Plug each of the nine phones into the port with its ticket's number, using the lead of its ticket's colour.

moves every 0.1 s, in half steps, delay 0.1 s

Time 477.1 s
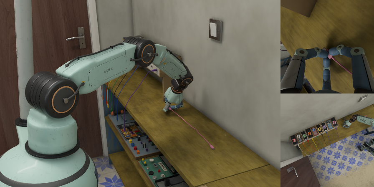C522 R526672620474585546542553426008t500494631i514506632m485506632e495571534

R476492466498468500500
R471496462498466500500
R469500462500464500500m506500498
R469500460500462502500
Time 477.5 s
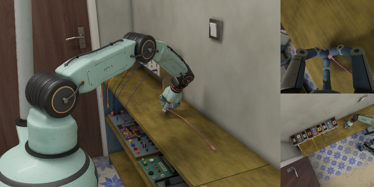C522 R521670612464585539558553438008t500494631i514506632m485506632e495568533

R471498460498462502500t500500499i495499497m505499497
R469500460498462500500
R469500460500462500500
R467500460500462500500
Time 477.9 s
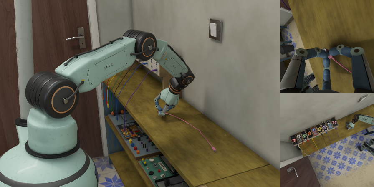C522 R514670603455585527573553457008t500494630i514505632m485506632e495565532

R469500462498462500500
R482500475498476500500
hold
R500500498
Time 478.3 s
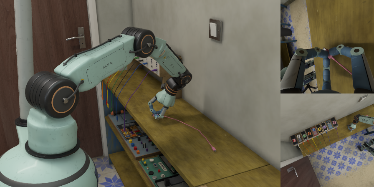C522 R509670596450585517581553473008t500494630i514505632m485506632e495564532

hold
hold
hold
R493500492500492500500
R487500485500484500500
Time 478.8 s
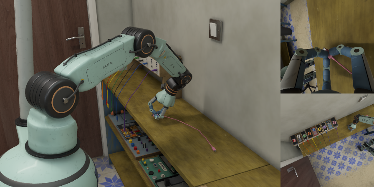C522 R508670595449585516581553475008t500494630i514505632m485506632e495564532

R485500481500482500500
R485500479500482500500
R484500473500474500500
R486500463498466500500
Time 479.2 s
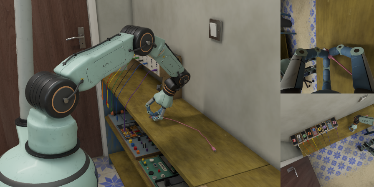C522 R505670590448585508584553488008t500494630i514505632m485506632e494562533

R493500456498462500500
R503500454500462500500
R511500451500462500500
R517500451498462500500
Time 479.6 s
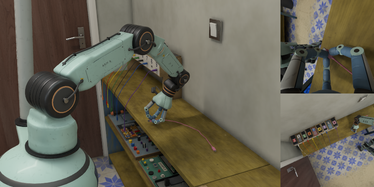C522 R505670580448585493584553512008t500494630i514505632m485506632e494561532

R519500451498462500500
R519500451498462500500
R521498449498462500500
R519500451500462500500
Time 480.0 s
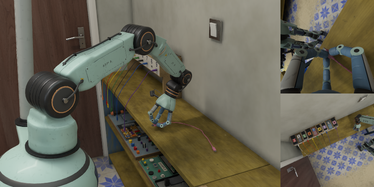C522 R509670569451585478577553535008t500494630i514505632m485506632e495561531

R519500451500462500500
R519500451498462498500
R519500451498462498500
R519500451500462500500
